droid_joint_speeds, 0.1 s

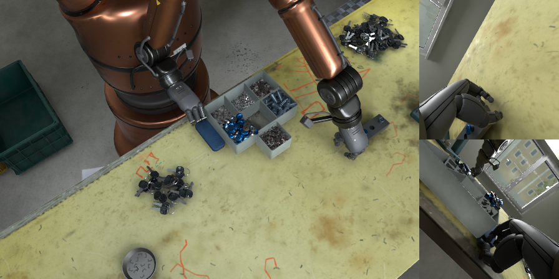R joints -49 86 -25 128 21 -66 24, 391 10 8, 28 9 -96, 95 12 29, 0, tips 15 32 90, 16 48 92, 5 36 63, -9 34 55. L joints 0 80 -32 53 9 22 -4, 651 283 15, -22 9 -97, -97 -17 20, 12, tips 13 -22 105, 13 -55 105, 5 -36 62, -9 -34 55. Torso joints 147. Camera 918 -171 913, -44 17 -88, 46 89 -6

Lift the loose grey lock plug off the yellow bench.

[0.00, 0.00, 0.00, 0.00, 0.00, 0.00, 0.00, 0.96, 0.000, 0.000, 0.000, 0.000, 0.000, 0.000, 0.000, 0.000, 0.000, 0.000, 0.000, 0.000, 0.00, 0.00, 0.00, 0.00, 0.00, 0.00, 0.00, 0.79, 0.000, 0.000, 0.000, 0.010, -0.010, 0.001, 0.000, 0.000, 0.000, 0.000, 0.000, 0.000, 0.000]
